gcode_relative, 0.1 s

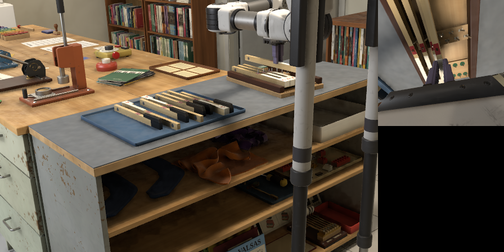R 676 -341 106, -1 0 -100, -11 -99 0, 12. Camera -722 1136 573, 76 -56 -34, -61 -79 -5

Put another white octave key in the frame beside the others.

G91 G1 X0.0 Y-0.1 Z0.0 A0.0 B0.0 C0.0 S0.3
